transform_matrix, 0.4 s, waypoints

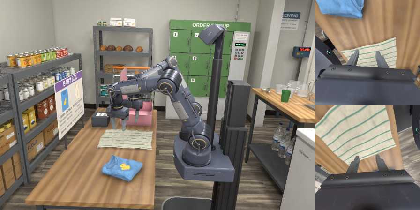R 441 -18 152, 5 13 -99, -93 36 0, 50. L 491 112 151, -5 -13 -99, 94 -34 0, 50. Base. Camera 251 1308 666, 3 -95 -30, -100 -4 4
right matrix: -0.353 -0.934 0.052 0.441 -0.925 0.357 0.126 -0.018 -0.137 -0.004 -0.991 0.152; gripper: 0.050
left matrix: 0.336 0.941 -0.050 0.491 0.931 -0.340 -0.131 0.112 -0.140 -0.002 -0.990 0.151; gripper: 0.050
base: 0.000 0.000 0.000

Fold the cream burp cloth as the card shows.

right matrix: -0.533 -0.845 0.041 0.414 -0.841 0.535 0.085 -0.030 -0.093 0.011 -0.996 0.142
left matrix: 0.000 1.000 -0.017 0.531 0.995 -0.001 -0.097 0.079 -0.097 -0.017 -0.995 0.141; gripper: 0.047
